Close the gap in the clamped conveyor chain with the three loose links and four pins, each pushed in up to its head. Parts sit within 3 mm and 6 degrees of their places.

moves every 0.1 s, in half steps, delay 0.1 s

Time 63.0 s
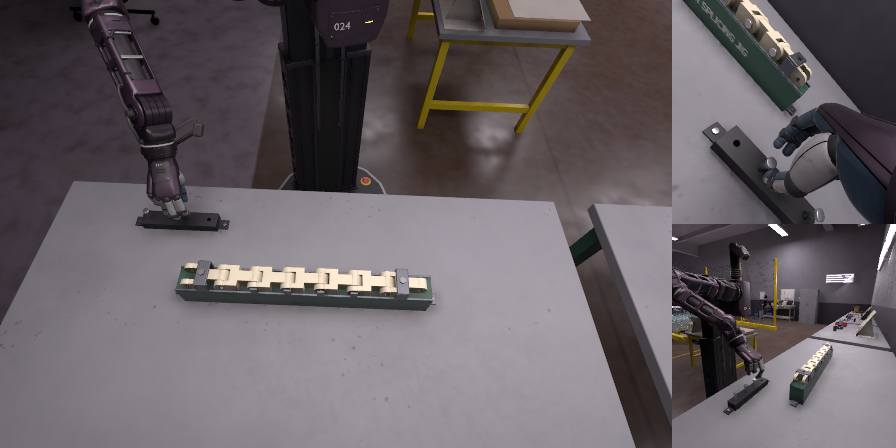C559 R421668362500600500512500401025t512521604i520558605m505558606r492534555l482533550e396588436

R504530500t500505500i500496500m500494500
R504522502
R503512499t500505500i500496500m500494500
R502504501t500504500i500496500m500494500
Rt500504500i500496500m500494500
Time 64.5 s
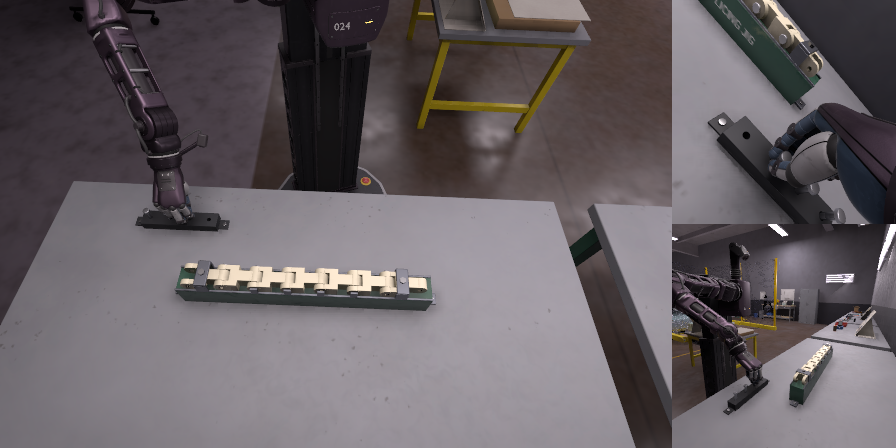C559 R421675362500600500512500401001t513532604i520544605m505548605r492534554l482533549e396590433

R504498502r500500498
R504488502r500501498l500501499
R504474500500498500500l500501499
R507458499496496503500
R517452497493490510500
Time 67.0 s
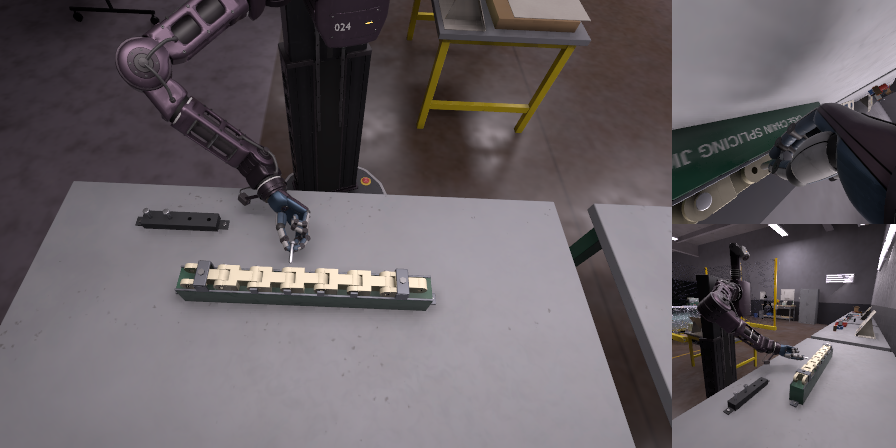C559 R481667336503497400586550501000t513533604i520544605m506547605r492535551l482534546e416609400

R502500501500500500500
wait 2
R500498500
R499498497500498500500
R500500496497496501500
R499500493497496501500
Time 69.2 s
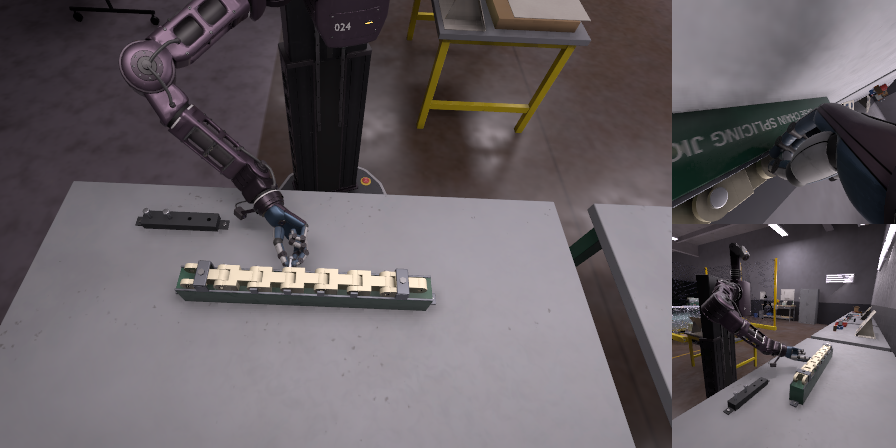C559 R481667329505496400586550502001t513533604i520545605m506547605r492535551l482534546e418610398

hold
Rt499501500m500498499
R503500504t499500500m500499500
Rt500498500i500502500m500502500
R503498504t500496500i500505500m500505500
R502498505t500489499i501512500m500511499r500500501l500500501
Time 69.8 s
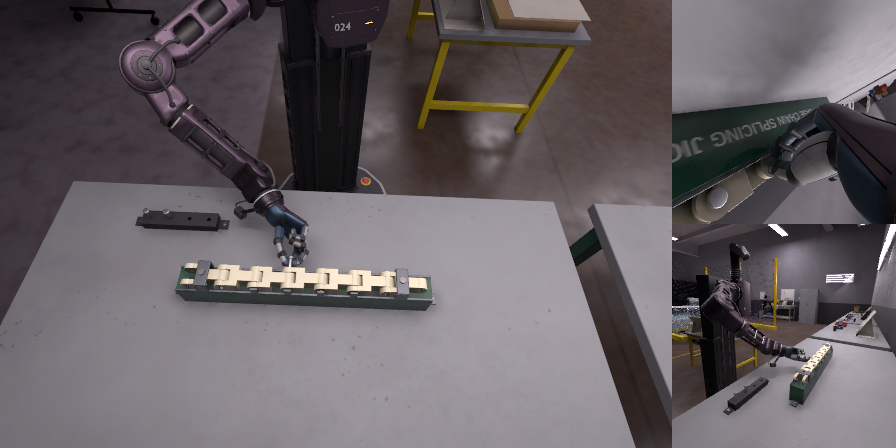C559 R481667329505496400586550502003t513531605i520546605m506548606r492535551l482534546e418610398

R502498505t500490500i500510501r500499502
R502498510r500499503
R502498514i500503500m500502500l500500501
R502500523i500501500l500500501
R501498530r500500502l500499503e493494505
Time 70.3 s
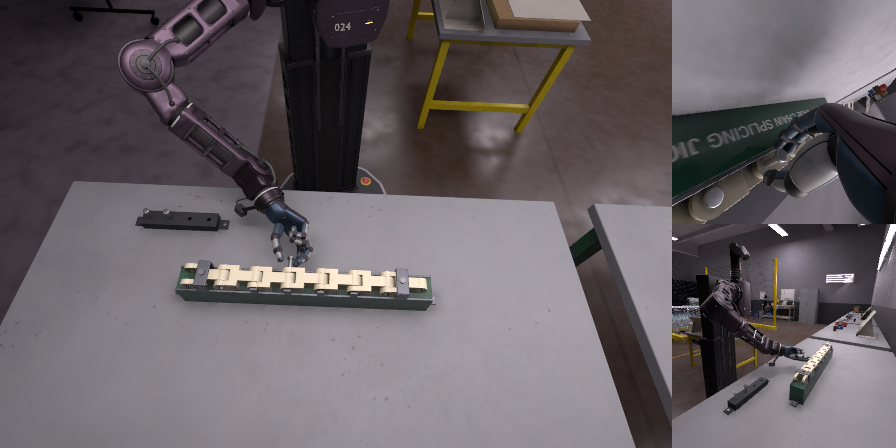C559 R481667330505496400586550502024t513521604i520557606m506558605r492534553l482534547e417610399

R495488524
R491480513
R489480499
R492486489
R495492479
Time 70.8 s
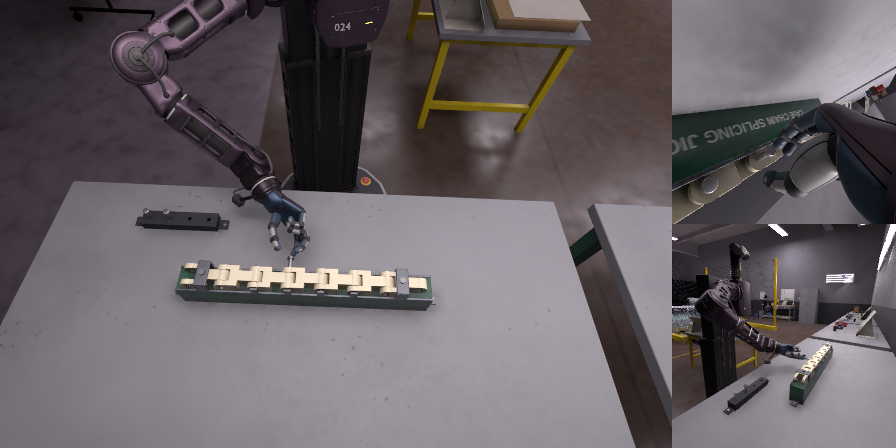C559 R479664335505496400586550502025t513520604i520558605m506559605r492534555l482533550e414607401

R499494475
R501498476
R501500480
R503500486
R503498490
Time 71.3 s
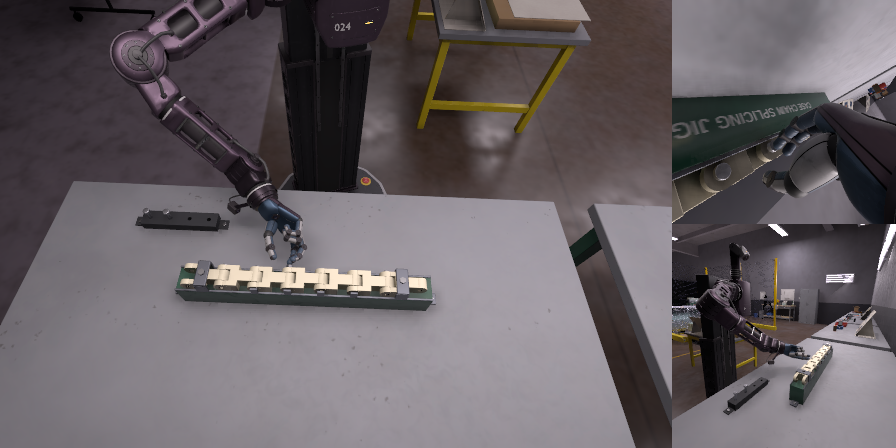C559 R478663329505496400586550502025t513520604i520558605m506558605r492534555l482533550e415607400

hold
hold
hold
R501496516
R496492534503506499500
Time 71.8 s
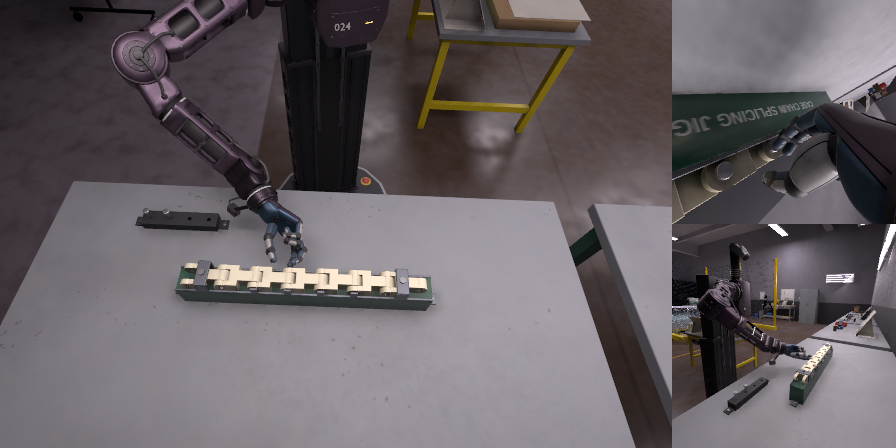C559 R478663328505496400586550503025t513520604i520558605m506558605r492534555l482533550e415607400

R478490545515522492500
R456488543529542483500
R440492539539558475500
R431494535544564470500
R427492530544566466500
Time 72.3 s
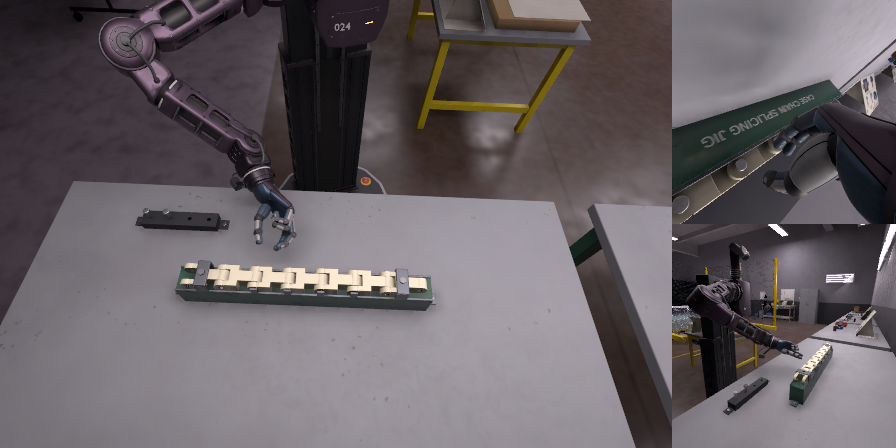C559 R469662338479515403590541487025t513520604i520558605m506558605r492534555l482533550e410604405

R423492529542568461500
R420492530539568457500
R419494529536566455500
R417494528533566452500
R417494528530564448500
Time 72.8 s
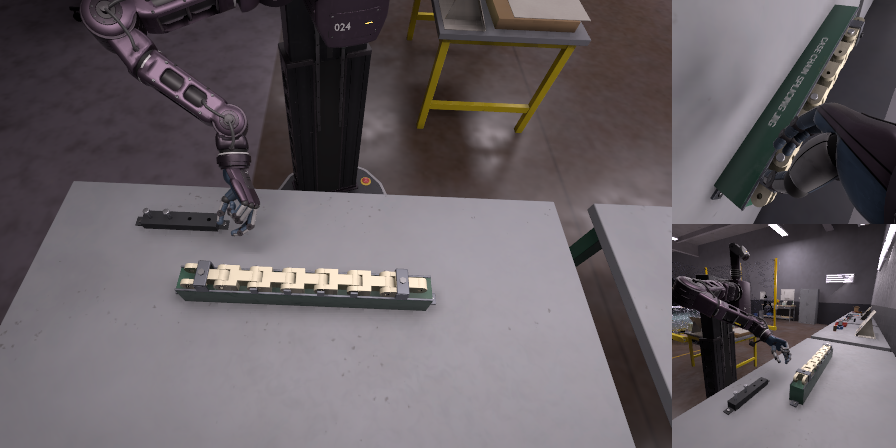C559 R447662347446560442581521446025t513520604i520558605m506558605r492534555l482533550e403597416

R414494529528564445500
R414494529524562443500e476486575
R411494530521562441500
R411496531517560439500
R415502531513556442500
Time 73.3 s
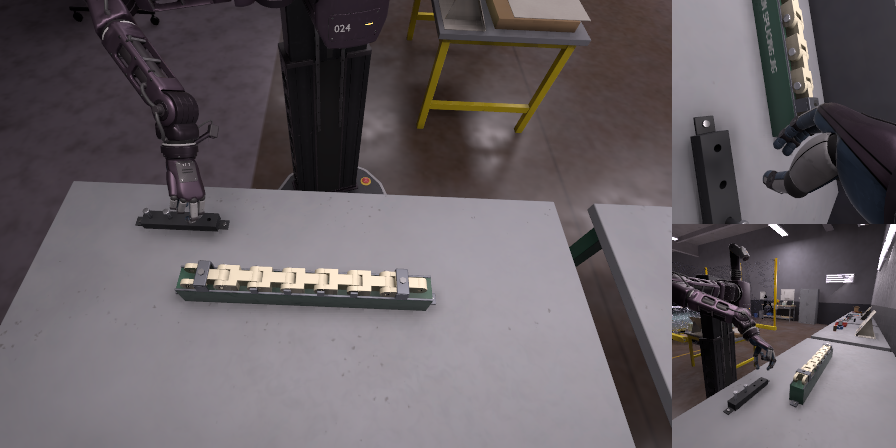C559 R425662356466593487545504411025t513520604i520558605m506558605r492534555l482533550e396592434

R424510527510548449500e491496549
R454520515504530469500
R484528505502514487500
R499522502
R504508500500500500500
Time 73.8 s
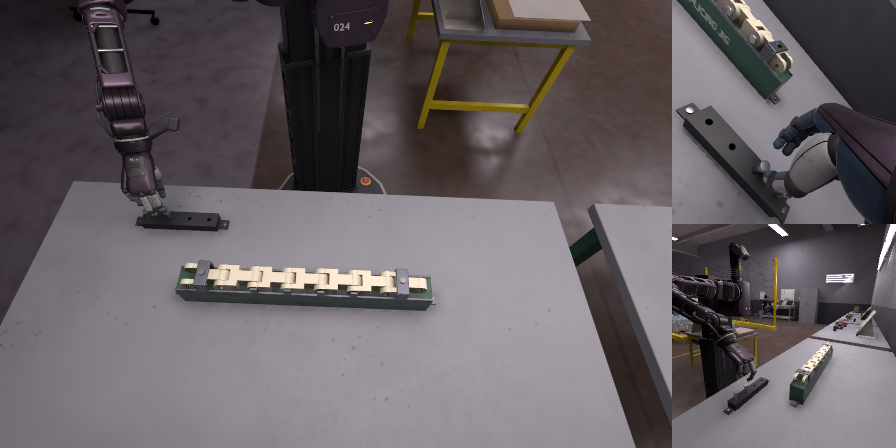C559 R410664362500600500513500401025t513520604i520558605m506558605r492534555l482533550e395591443

hold
hold
R502502501
R503508499
R503518499
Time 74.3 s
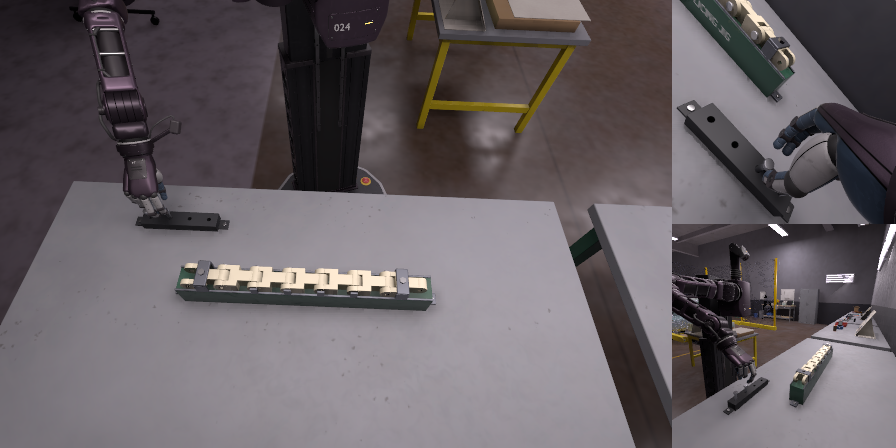C559 R410667362500600500513500401025t513520604i520558605m506558605r492534555l482533550e395591443

R503526499
R504530500
R504528500t500505500i500494500m499496500
R504520502
R502512501t499505500i500494500m500496500
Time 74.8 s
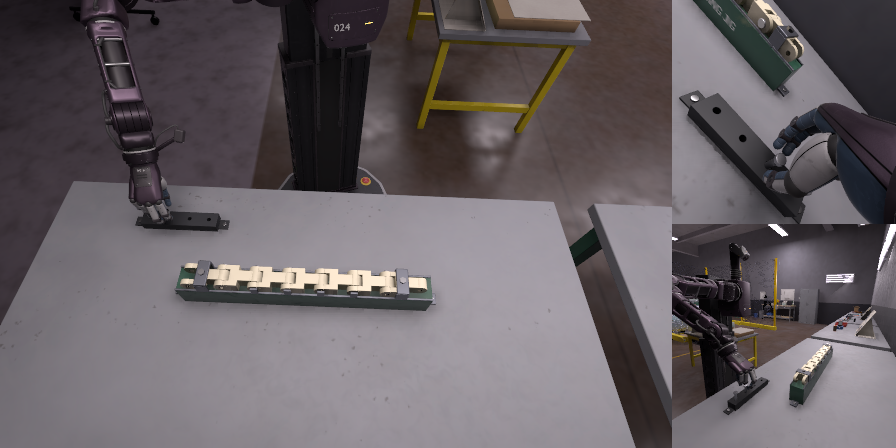C559 R410673362500600500513500401023t513521604i520557606m506558605r492534555l482533550e395592440

R502506501t499504500i500494500m500496500
Rt500504500i500494500m500496500
R504500500t500504500i500494500m500496500
Rt500505500i500494499m500496500
Rt500505500i500495499m500496500
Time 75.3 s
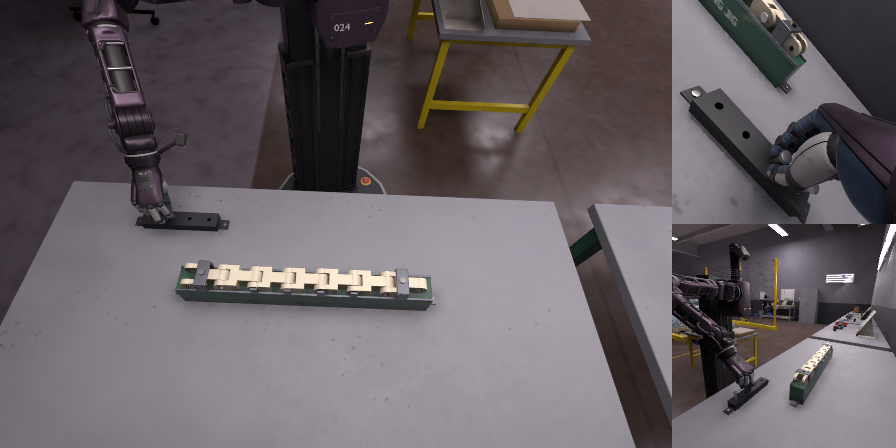C559 R410675362500600500513500401009t513528605i520548606m505552605r492534555l482533550e395593439

Rt500505500m500496500
Ri500498500m500499500
Rt500504499i499499500m500498499r500500499l501500499
Rt500504498i499499499r500500498l501500498
Rt500506498i499497499m500496498r500500497
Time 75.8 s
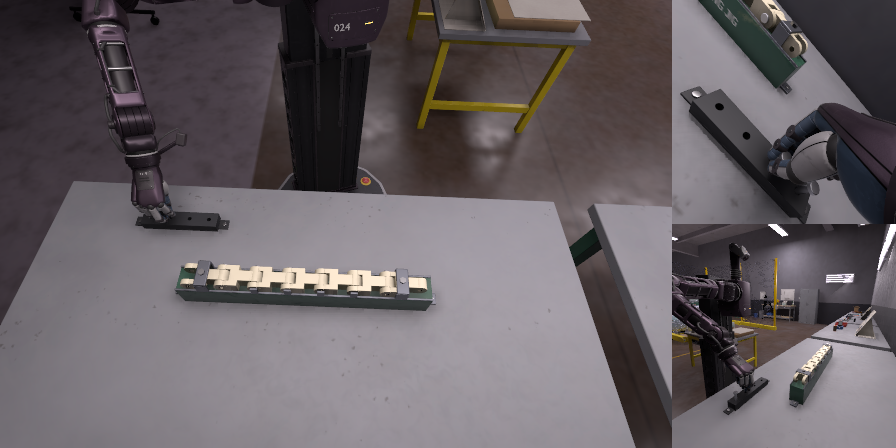C559 R411675362500600500513500401001t513532605i520543605m505549606r492534555l482533550e395593439

Rt500505498l500500498
Rl500500498
R502496501r499501498
R502486501
R504472500
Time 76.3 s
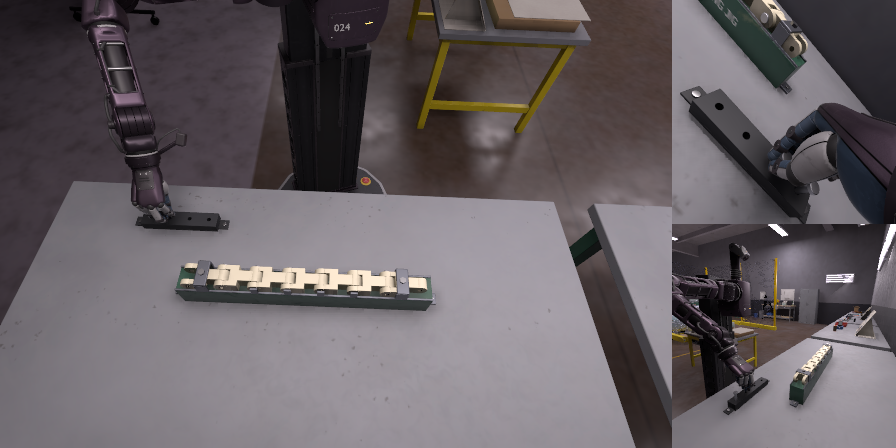C559 R410675362500600500513500401000t513533604i520542605m505548605r492534552l482533547e395593439

R514456498500492504500
R527448496501482512500
R555462489502462528500
R582484483502444541500
R600498479499430551500
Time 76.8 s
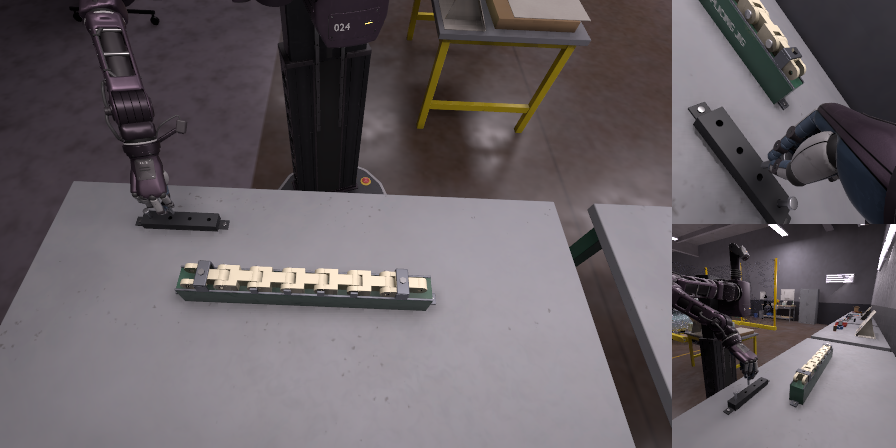C559 R415665361490600500526502404000t513533604i520541605m505548605r491534551l482533547e395591440

R606504479496426554500
R607504482491424554500
R608504485489424553500
R606504484483426552500
R606506484478426549500e543520419
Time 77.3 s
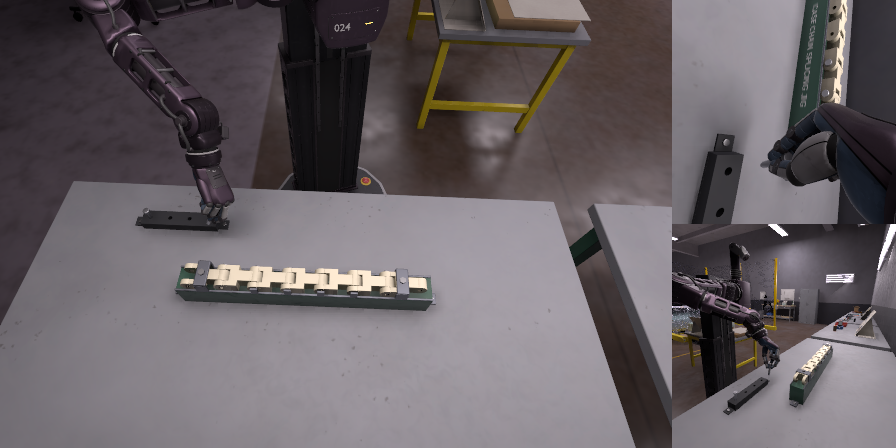C559 R441665355452584475575525438000t513533604i520541605m505548605r491534551l482533547e400595421

R606508484474426547500
R606506484469426545500
R606510484463426542500
R607508482458426539500
R607508482451430536500
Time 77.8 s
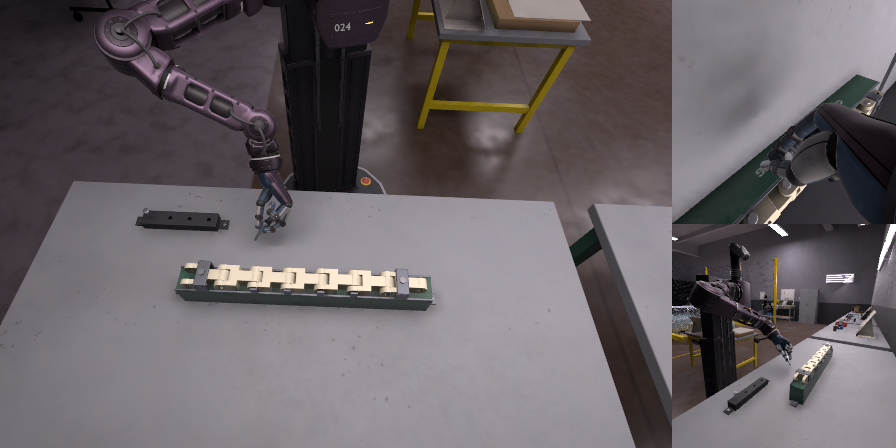C559 R466666349453553429585549480000t513533604i520541605m505548605r491534551l482533547e412602401

R606510479447434530500
R595510471451442522500e551532465
R576508464459454515500
R544502462474474507500
R515500465490490502500
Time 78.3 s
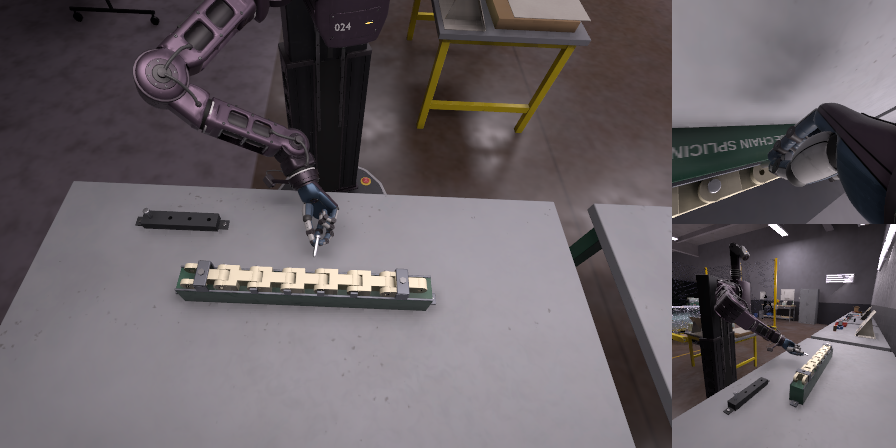C559 R495667340499503400572570501000t513533604i520541605m505548605r491534551l482533547e426611391

R500498478
hold
hold
hold
hold
R500500500497500501500
